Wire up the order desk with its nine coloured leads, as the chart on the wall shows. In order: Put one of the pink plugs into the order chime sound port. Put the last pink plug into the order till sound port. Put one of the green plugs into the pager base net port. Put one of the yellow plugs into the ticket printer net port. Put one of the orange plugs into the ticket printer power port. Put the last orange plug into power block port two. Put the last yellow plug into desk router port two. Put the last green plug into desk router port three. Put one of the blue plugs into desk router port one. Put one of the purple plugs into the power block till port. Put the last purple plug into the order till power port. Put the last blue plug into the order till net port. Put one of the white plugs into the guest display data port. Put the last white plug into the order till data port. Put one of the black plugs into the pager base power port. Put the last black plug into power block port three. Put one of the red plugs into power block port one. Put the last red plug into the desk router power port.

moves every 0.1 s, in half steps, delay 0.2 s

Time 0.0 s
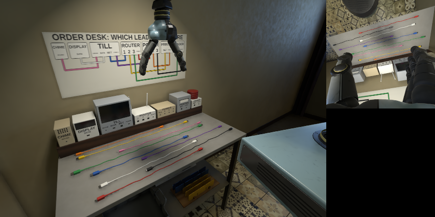C524 R497524415501600500403501477152t500408676i530590678m500590678r470590678e587415354

hold
Ri500503499r500503499
Ri500513494r500513494
Ri500520490r500520490
Ri500528483r500528483
Ri500522485r500522485
Ri500512490r500512490
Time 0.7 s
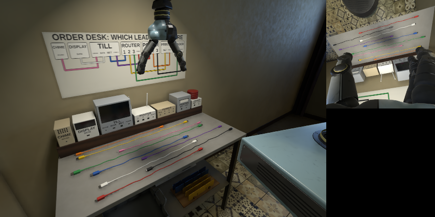C524 R497524415501600500403501477152t500408676i530605671m500590678r470605671e587415354

Ri500506494r500506494
Ri500504496r500504496
Ri500505495r500505495
R500488500t500504500m500497500
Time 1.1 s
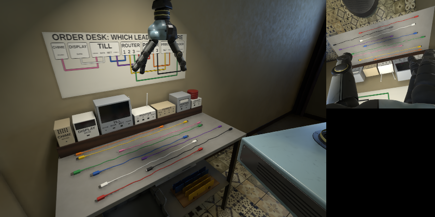C524 R497524415501600500403501477152t500407676i530619662m500590678r470619662e587415354

R500468500t500507500m500493500
R500466500t500510500m500490500
Rt500510499m500490499
Rt500510499m500490499
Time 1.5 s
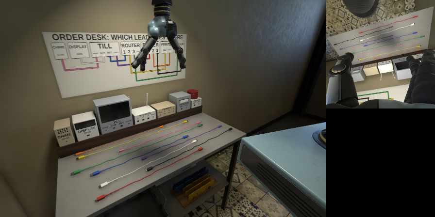C524 R497519415500600500403501477149t500413676i530619662m500585679r470619662e588415354

Rt500508500m500490500
Rt500507500m500489500
Rt500506500m500489500
Rt500507500m500489500 B501500503
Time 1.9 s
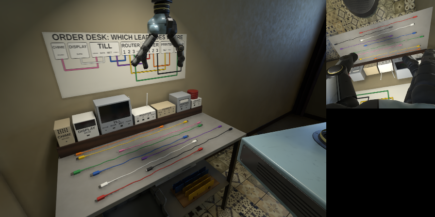C524 R497519415501600500403501477125t500424676i530619662m500572678r470619662e588414353

Rt500507500m500489500 B504500513
Rt500508499m500488500 B509500527
R498500499t500508500m500488500 B513500540
R498500499t500509499m500488497 B517501552
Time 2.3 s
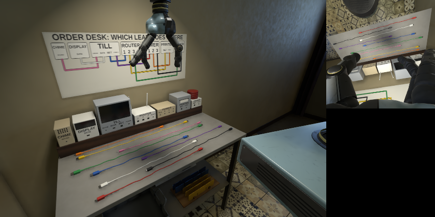C524 R495519413501600500403500475104t500431676i530619662m500558678r470619662e587414353

R499500497t500509500m500488492 B520501561
Rt500509500m500489487 B522501567
R498500499t500510500m500490485 B522502570
Rt500510500m500490490 B523502572
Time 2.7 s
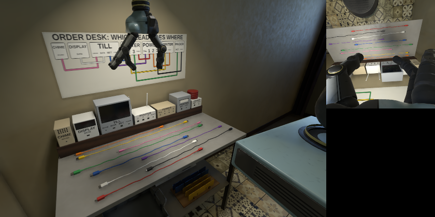C524 R477519399501600500408501460078t500440676i530619662m500542673r470619662e579414355

Rt500510496m500490495 B522502567
Rt500510491m500490499 B520501560
R503500503t500511486m500490499 B517501552
Rt500511485m500495499 B514501542
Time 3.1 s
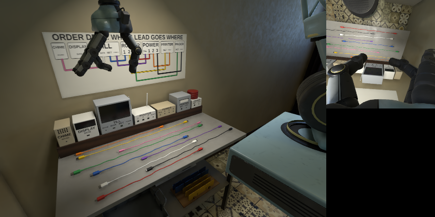C524 R458519378501600500419501442055t500452674i530619662m500530661r470619662e567414356

Rt500510490m500495500 B509501529
R501500502t500508495m500496500 B504500514
R503498505t500507499
R502498503t500506500
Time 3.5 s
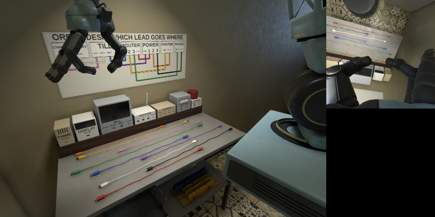C524 R450519365501600500425501433033t500466658i530619662m500522660r470619662e559414355

Rt500506501
Rt500506500
Rt500505500
Rt500505500
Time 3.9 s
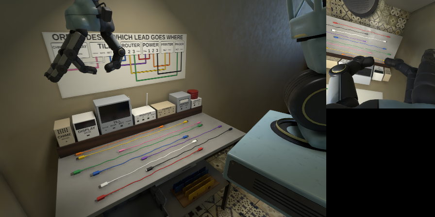C524 R450519365501600500426501433023t500473658i530619662m500519660r470619662e559414355

Rt500501499i500505496m500497499r500505496
Rt500499500i500505495m500500501r500505495
Rt500501500m500501500
Ri500505496r500505496
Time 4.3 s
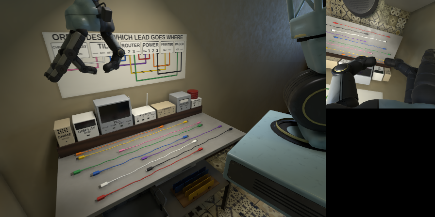C524 R450519365501600500426501433018t500477658i530620661m500518660r470620661e559414355

Rm500501500 E496499
E476497
E446493
E419489
E408487
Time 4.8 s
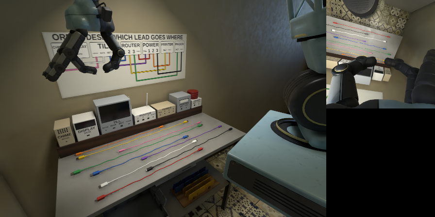C524 R450519365501600500426501433019t500478658i530623659m500520660r470623659e559414355

E421489
hold
hold
hold
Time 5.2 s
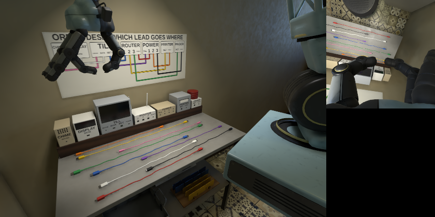C524 R450518365501600500426501433019t500478658i530623658m500520660r470623658e559414355

hold
hold
hold
hold
hold
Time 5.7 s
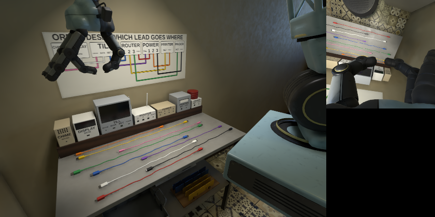C524 R450519365501600500426501433019t500478658i530623658m500520660r470623658e559414355

R501500503
R502502508
R504502514
R506504522
R507504527
R511506534500498500500
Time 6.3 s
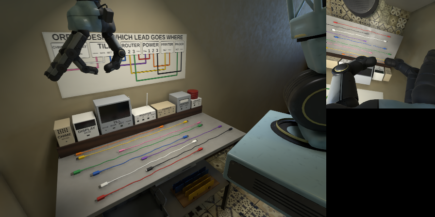C524 R450519367501600500426501433019t500478658i530623658m500520660r470623658e559414355

R513508542
R514510547
R518510554
R520510558500498500500
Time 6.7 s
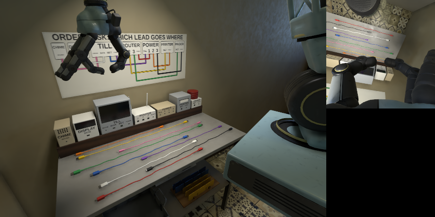C524 R453520375501600500426501433018t500478658i530623658m500520660r470623658e560414357

R524512562
R528514567500498500500
R534514573500498500500
R538514575500498500500
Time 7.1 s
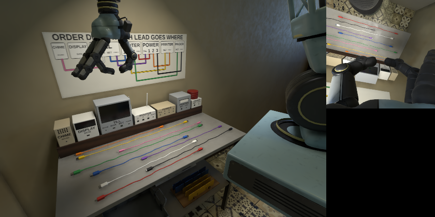C524 R457523387501600500427500432018t500478658i530623658m500520660r470623658e561414359

R543516578500498500500
R546518581500496500500
R551518584
R558518584501498498500
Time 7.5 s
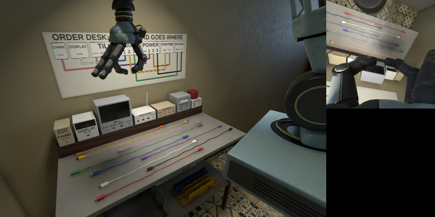C524 R466526404500600499428500430018t500478658i530623658m500520660r470623658e564414362

R562518584503498499500
R567518584502498501500
R573518581500498500500
R581520581500498500500
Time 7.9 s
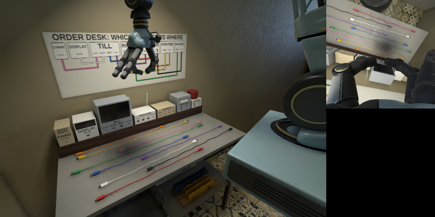C524 R478530421500600499430500429018t500478658i530623658m500520660r470623658e567414366

R583520580500496500500
R588520576
R592520573503498499500
R595520568503498499500
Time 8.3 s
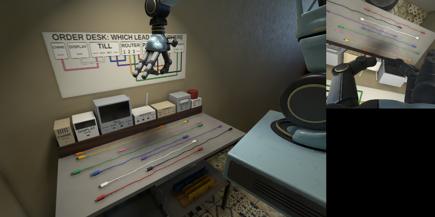C524 R495535438500600498432499427018t500478658i530623658m500520660r470623658e571414369

R599520564501496498500
R601520560
R602518556502498501500
R604518548502498501500
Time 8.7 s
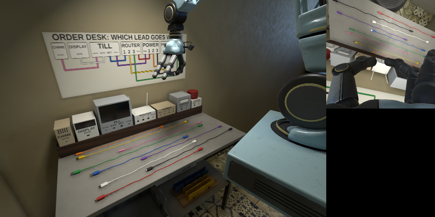C524 R516539453500600499433499426018t500478658i530623658m500520660r470623658e576414372

R605518542501498498500
R605518537501498498500
R606518533501498498500
R604516527501498498500
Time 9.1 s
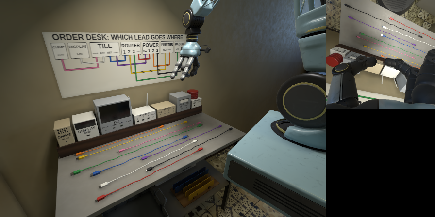C524 R538543463500600499434499424018t500478658i530623658m500520660r470623658e581414374

R601516521501498498500
R598518517501498498500
R597516512
R594514510500498500500
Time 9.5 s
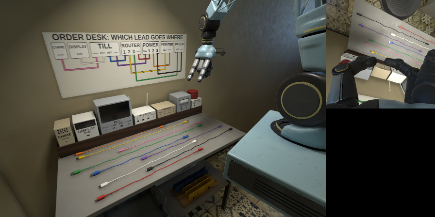C524 R560547468500600499436499423018t500478658i530623658m500520660r470623658e586414376

R589514505500498500500
R583514499501498498500e526498499
R580512497
R574510496501498498500
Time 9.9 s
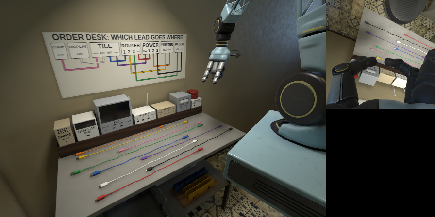C524 R579550469499600499437499422018t500478658i530623658m500520660r470623658e590414377

R567510495
R562510492
R558508492
R553508491
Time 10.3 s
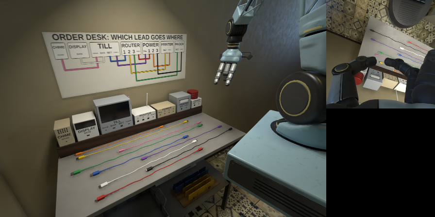C524 R595553468500600499438499421018t500478658i530623658m500520660r470623658e595414377

R546506492501498498500
R539506492
R532506493
R526504494500500500500
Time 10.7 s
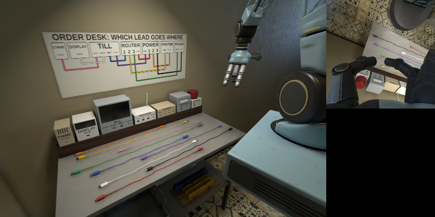C524 R605554467500600500439500421018t500478658i530623658m500520660r470623658e597414376

R522502494
R515502495
R508502498
hold
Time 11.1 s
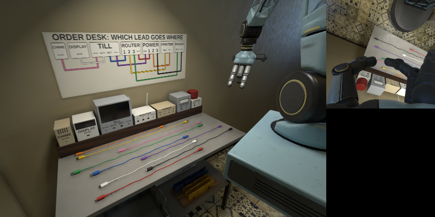C524 R611555465500600500439500421018t500478658i530623658m500520660r470623658e599414376

hold
hold
hold
R500494500
R500482500e501482498
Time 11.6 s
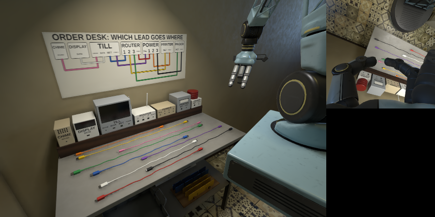C524 R611555465500600500439500421018t500478658i530623658m500520660r470623658e599414376

R500466500e502466501
R500456500e500456500
R500448500e499456495
R500450500e500456496
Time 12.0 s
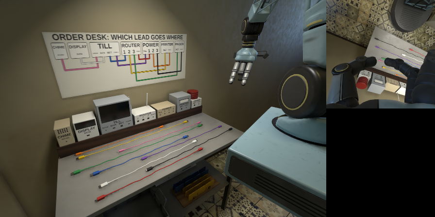C524 R611550465500600500439500421018t500478658i530623658m500520660r470623658e599410375

R501454498e501456498
R500458500e500458500
R500458500e500458500
R498458499e500458500
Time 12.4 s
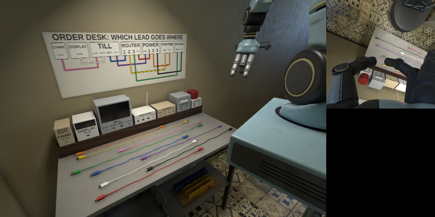C524 R611540465500600500439500421018t500478658i530623658m500520660r470623658e599401375

R500460500e500458500
R500462500e499460502
R500460500e500460500
R500460500e502460501
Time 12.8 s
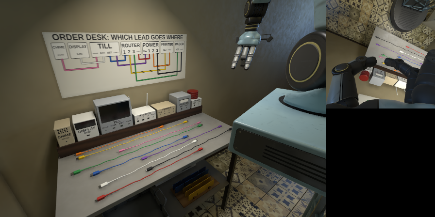C524 R611531465500600500439500421018t500478658i530623658m500520660r470623658e599392375

R500460500e502460501
R500464500e501460503
R500472500e499462509
Re500476507
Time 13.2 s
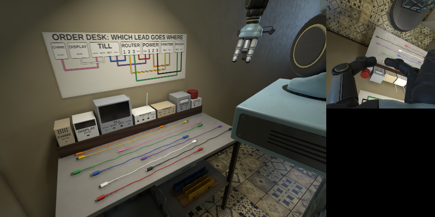C524 R611522465500600500439500421018t500478658i530623658m500520660r470623658e599383375

hold
hold
R500496500
hold
